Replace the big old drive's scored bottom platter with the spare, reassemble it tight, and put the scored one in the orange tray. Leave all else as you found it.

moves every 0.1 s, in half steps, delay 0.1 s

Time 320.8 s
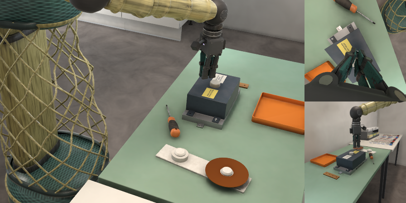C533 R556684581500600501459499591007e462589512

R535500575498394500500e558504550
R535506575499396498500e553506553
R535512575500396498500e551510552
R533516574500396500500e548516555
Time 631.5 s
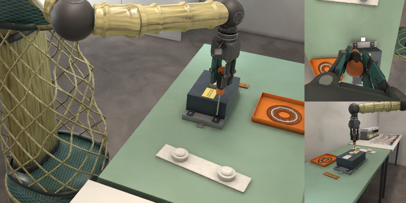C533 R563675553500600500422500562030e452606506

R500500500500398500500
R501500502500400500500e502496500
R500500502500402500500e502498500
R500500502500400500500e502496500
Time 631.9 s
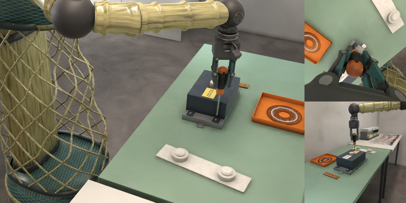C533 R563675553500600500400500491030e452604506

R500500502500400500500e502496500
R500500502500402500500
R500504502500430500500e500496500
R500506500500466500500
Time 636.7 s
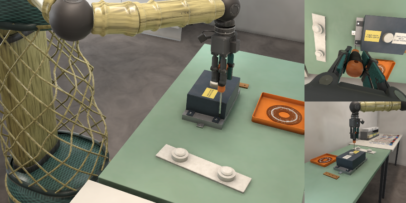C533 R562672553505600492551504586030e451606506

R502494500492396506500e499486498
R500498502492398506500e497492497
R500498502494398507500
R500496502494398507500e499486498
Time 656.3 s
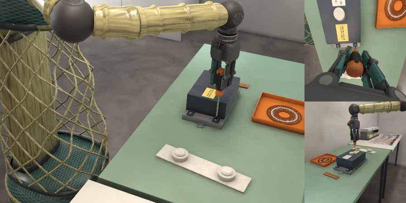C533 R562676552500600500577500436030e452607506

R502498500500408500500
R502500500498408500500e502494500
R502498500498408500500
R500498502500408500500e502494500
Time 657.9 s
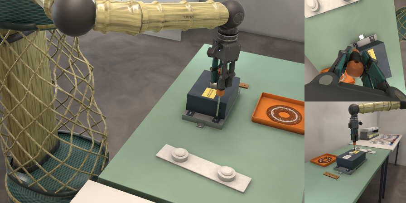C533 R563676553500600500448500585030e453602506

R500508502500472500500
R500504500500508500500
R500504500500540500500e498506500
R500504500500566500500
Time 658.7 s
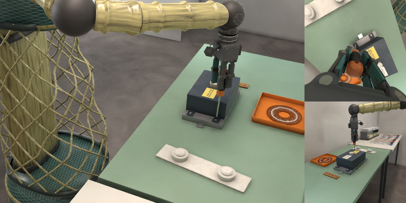C533 R563677553500600500478500598030e453602506

R500504500502592500500e496510499
R500504500502580500500
R500504500502566500500e498506500
R500504502500560500500e496508499
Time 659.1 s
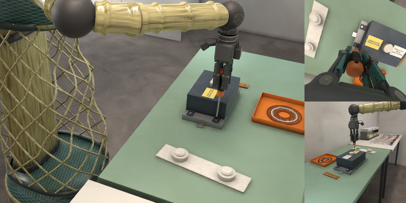C533 R563677552500600500541500591030e453604506

R498504501500560500500
R498504501502560500500e498508500
R500504500502560500500
R500504500502558500500e498506500
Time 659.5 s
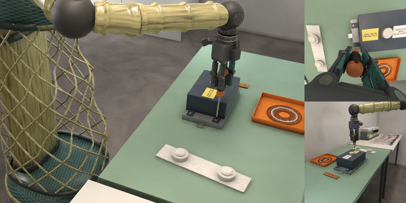C533 R563677552500600500577500564030e452605506

R500504500500560500500
R498504501500560500500e496510499
R500504502500554500500
R500504502500534500500
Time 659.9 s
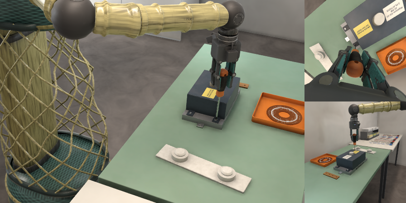C533 R563677552500600500597500525030e452605506

hold
hold
R500504500502522500500e496510499
R498504500502542500500
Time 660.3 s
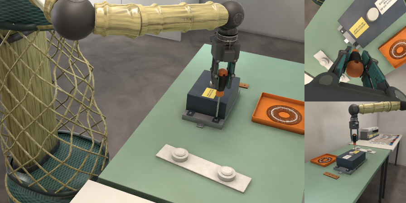C533 R563677552500600499599500511030e452605506

R498504500502548500500
R498504501500550500500e496506499
R500504502500550500500
R500504500502550500500e498508500
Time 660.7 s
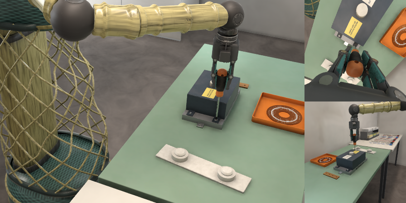C533 R562677552500600500597500478030e452606506

R500504500502550500500
R500504502500550500500e496506499
R500504502500550500500
R500506502500546500500e500512502
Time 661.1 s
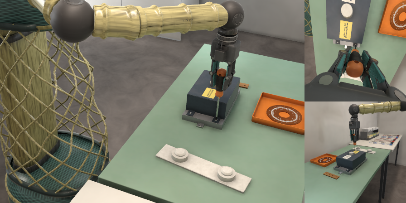C533 R562677552500600500583500444030e452607506

R500506502500528500500
R500506500502510500500
hold
hold
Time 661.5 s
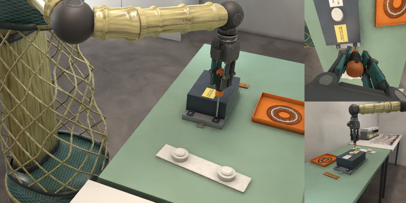C533 R562677552500600500569500428030e452608506

R500500502500502500500
R500494502500494500500
R500494502500462500500
R500496500500426500500e499492498
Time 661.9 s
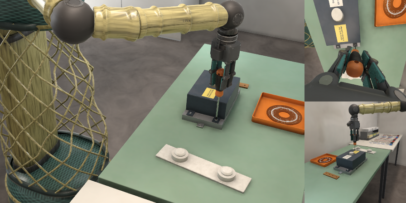C533 R562677552500600500570500429030e452608506

R500498500500408500500e502498500
R500500500500402500500
R502500500500400500500e502492500
R501500502500400500500e500496500
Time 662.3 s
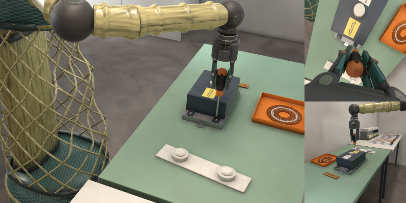C533 R562676552500600500599500485030e452606506

R501498502500400500500e500496500
R501498502500400500500e502494500
R500498502498400500500e502494500
R500498502498400500500
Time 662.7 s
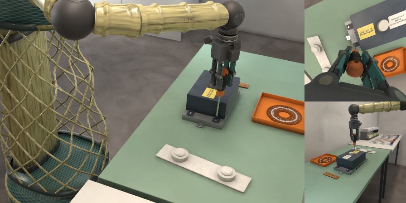C533 R563676552500600500582500557030e452605506

R500498502500400500500e502494500
R501500502500400500500
R501500502500400500500e500498500
R500498502500400500500
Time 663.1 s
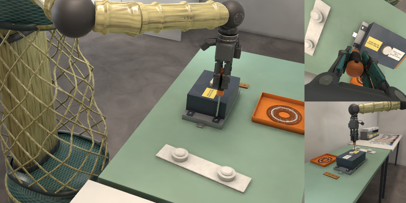C533 R563677553500600500520500598030e453603506

R500498502500400500500e500498500
R500498502500400500500
R500500502498400500500e500498500
R500498502500400498500
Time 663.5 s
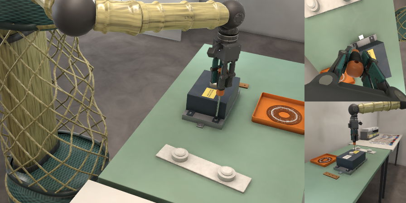C533 R563677553499600500447500585030e453602506

R498500501500400500500e500500500
R500498502500400500500
R500500502500400500500e502496500
R500498502500400500500e500498500
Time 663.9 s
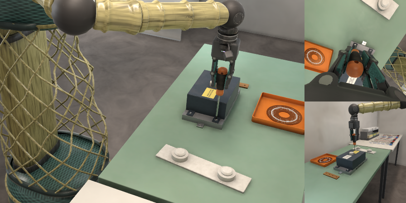C533 R563677553500600500403500525030e453601506

R498498501500400500500
R498498500500400498500e497496497
R498500500500404498500
R500504502500430500500e500502500
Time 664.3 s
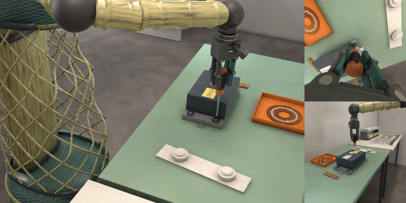C533 R562676553500600500413500451030e453600506

R501506502500466500500
R500506502500504500500
R500504500500534498500
R500504500500542498500e500508500
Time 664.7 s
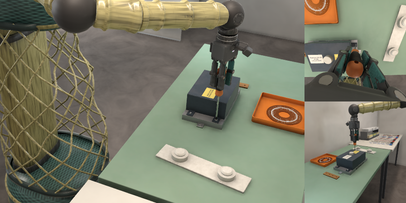C533 R562677553499600500430500428030e453600506

R502504500500540500500
R502504500500546500500
R501504502500556500500e498506500
R500504502500560498500
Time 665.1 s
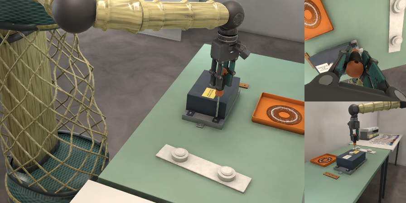C533 R562677553499600500412500453030e453600506

R500504500500560498500e500510500
R500504500500560500500
R502504500500560500500
R502504500500560500500e498504500
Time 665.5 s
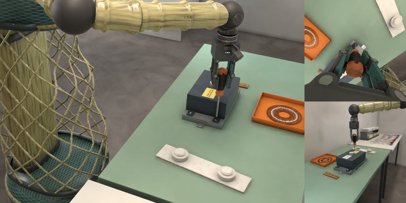C533 R562677553500600500400500496030e453601506

R500504500500560500500
R500504500500558500500e498508500
R500504500500556500500
R500504502500538500500
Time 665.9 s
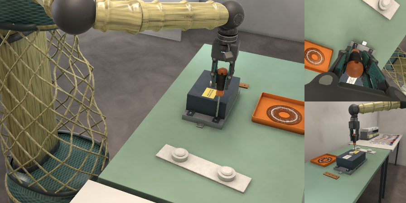C533 R563677553500600500408500538030e453602506

R500504502500516500500
hold
R500504500
R500504500500504500500
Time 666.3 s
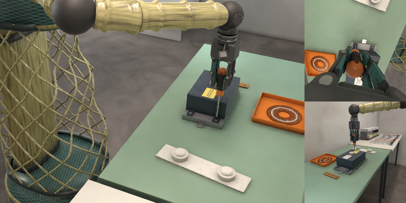C533 R563677553500600500415500553030e453601506

R502504500500522500500e503510503
R501504502500544500500
R501504502500556500500e503508503
R502504500500558500500
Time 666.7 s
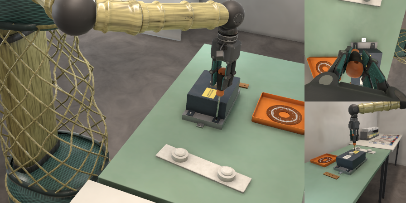C533 R563677553500600500428500570030e453602507

R500504498502558500500
R500504500502558500500e498508500
R500504500500558500500
R500504500500556500500e498508500
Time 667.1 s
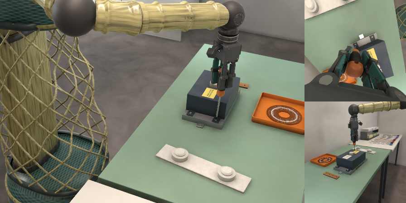C533 R563677553500600500464500593030e453603507

R500504500502556500500
R500504500500558500500e498506500
R500504500500558500500
R500504500502558500500e498506500
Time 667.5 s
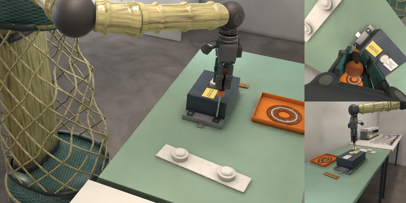C533 R563677553500600500505500600030e453603507

R500504500502558500500
R498504500500558500500e498508500
R498504500500558500500
R498504500502558500500e498508500
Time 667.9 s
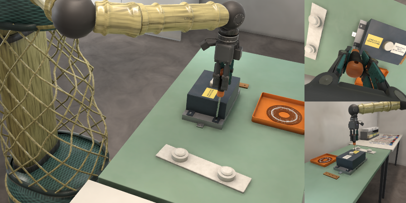C533 R563677552500600500545500589030e453604506

R500504500502558500500
R500504502500558500500e498506500
R498504501500560500500
R498504501502558500500e496510499
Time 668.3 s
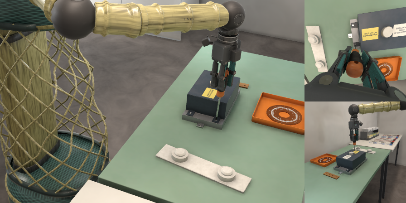C533 R563677552500600499578500563030e453605506

R498504500502544500500
R500504500500530500500
R500504500500524500500
R500504500500524500500
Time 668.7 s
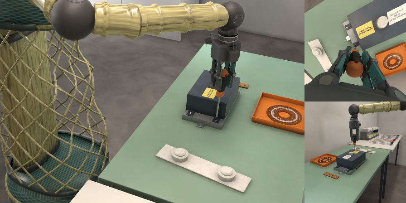C533 R563677552500600500592500540030e452605506

R500504500500524500500e496508499
R500504500500522500500
R500504500500522500500
R498504500500524500500
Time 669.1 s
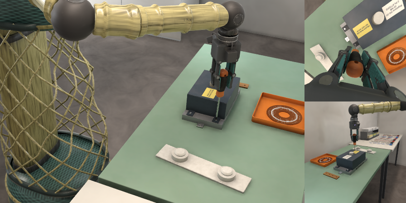C533 R563677552500600500596500526030e452606506

R498504500500524500500
R500504500500524500500
R500504500500524500500e496508499
R500504500500522500500
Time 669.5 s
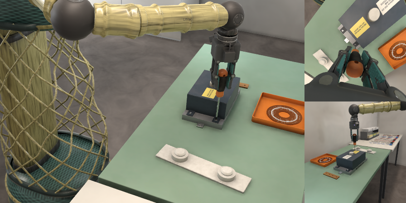C533 R563677552500600500599500512030e452605506

R500504500502522500500
R500500500500498500500
hold
hold
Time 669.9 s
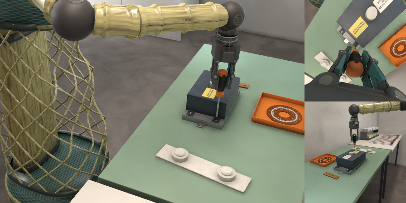C533 R563677552500600500600500508030e452606506

hold
hold
R500496500498492500500
R500490502498484500500e500500500
R500472502498482500500
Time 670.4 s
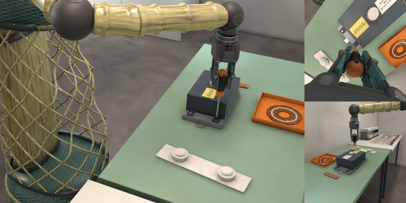C533 R562677552500600500599500512030e452605506

R501456502498480501500
R504442507493454502500e515468506
R506438518488422505500e522464512
R512442528490402506500e525464515
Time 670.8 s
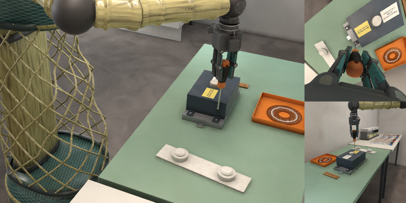C533 R563667553500600496592502540030e453601506

R515452537494396509500e532466520
R516460541496394509500e533472523
R521464547498392508500e530476522
R524472553500392506500
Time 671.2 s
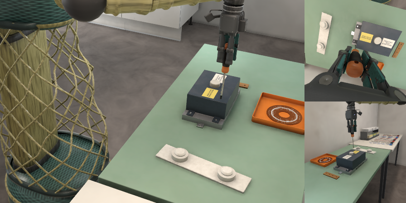C533 R566656561499600491535509593030e459594510

R524478560503392505500e531486524
R525482562505394503500e532500527
R525486562505394503500e530502526
R527490565506392501500e532500529
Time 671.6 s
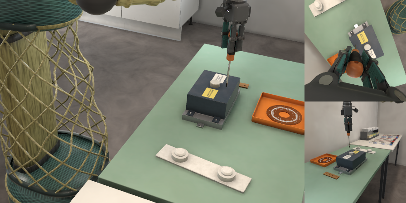C533 R572652573502600494456506590030e466591516

R528496569506394500500e533506531
R528502567507394498500e531510531
R528506567505394497500e533508533
R527512565503396495500e531512533
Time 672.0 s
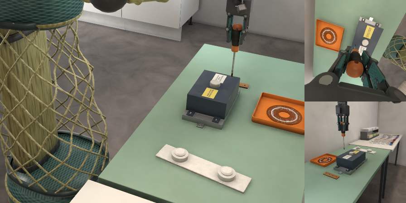C533 R578652588503600501405503530030e474592522

R525518562504396493500e529518532
R525520558504396493500e530520535
R520528552500398494500e527522534
R515540545495398495500e525522533
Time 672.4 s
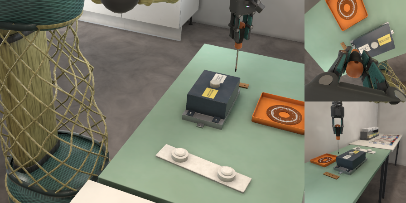C533 R584656601504600507411507454030e481595530

R515540537493398496500e526516536
R510546525492402498500e525516533
R506546518492408500500e520510528
R504534509491430502500e515506522
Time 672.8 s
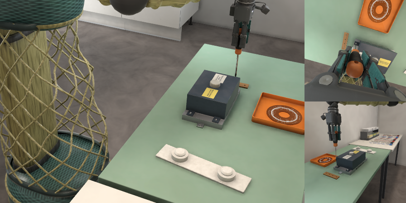C533 R587666608501600504467504406030e486599538

R501522504493454502500e512504518
R500510502496476501500e504502507
hold
hold
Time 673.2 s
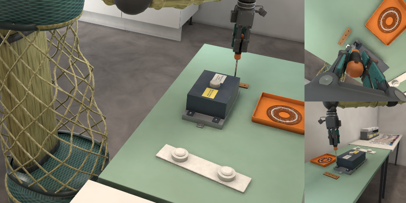C533 R587670609499600500497500400030e489600541

hold
R500512500
R498524500
R498520501500500498500
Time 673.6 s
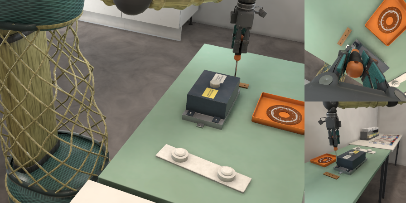C533 R587672609499600500496500400030e489601541

hold
hold
hold
hold
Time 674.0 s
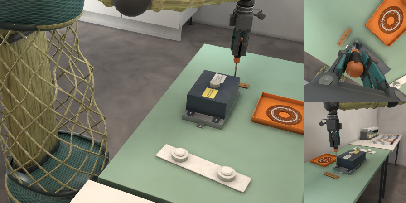C533 R587674609500600500496500400030e489602541

R500504500
R500508500500500502500
R500508500
R500508502
R500510502
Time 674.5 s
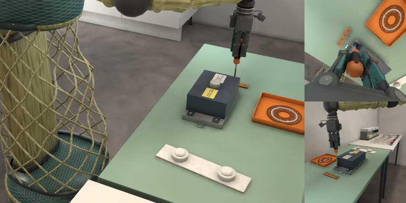C533 R587675609499600500496500400030e489602542

R500508500
R500498500
hold
hold
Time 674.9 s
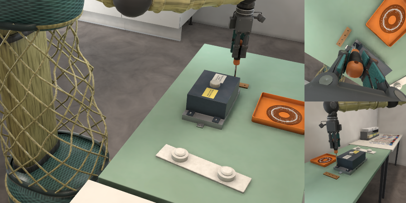C533 R587676609500600500496500400030e489602542

hold
hold
hold
R498502500500492500500
R498504500500488500500
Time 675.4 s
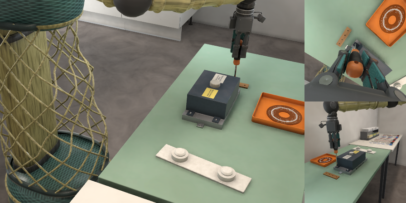C533 R587676609500600500497500400030e489602542

R498504500500508500500
R500504500500536500500e500504500
R501504502500566500500e498508500
R501504502500590500500e501506502
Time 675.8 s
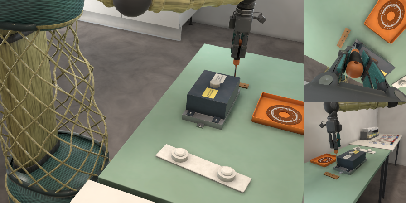C533 R587676609500600500481500402030e489602541

R501504502500598500500e501506502
R501504502500600500500e498506500
R501504502500602500500e501508502
R502504500500602500500e501508502
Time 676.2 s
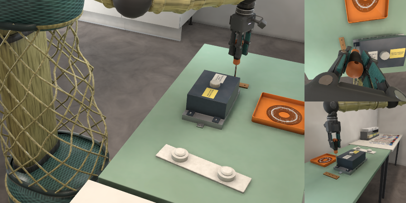C533 R587676610500600500420500440030e489603542

R502504500500600500500e501508502
R502504500500600500500e501506502
R502504500500602500500e501508502
R502504500500602500500e501508502
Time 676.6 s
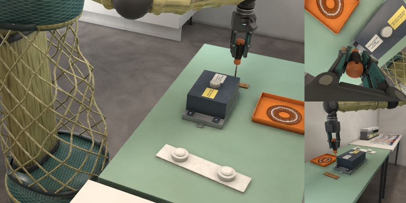C533 R588676610500600500401500511030e489604542

R502504499500600500500e501508502
R502504499500602502500e498510501
R502504499500602500500
R500504498500602500500e498510500
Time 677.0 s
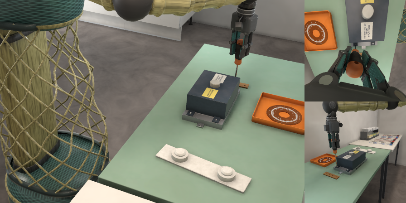C533 R588676609500600500436500577030e489606543

R500504498500600500500
R499504496500600500500e500508500
R499504496500600500500e498514500
R499504498500600500500
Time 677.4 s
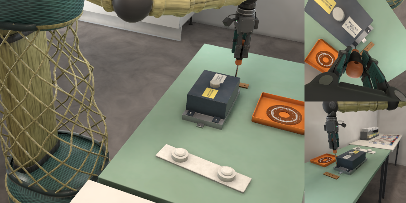C533 R589676609500600500506500600030e489607543

R499504498500600502500e500508502
R499504498500600502500e498516501
R499504498500600500500
R497504497502600500500e497512497
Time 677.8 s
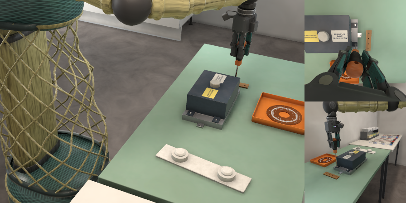C533 R588676608500600500573500569030e488609543

R496504499500600500500e496518499
R498504501500600500500
R498504501500600500500e496514499
R498504501500598500500
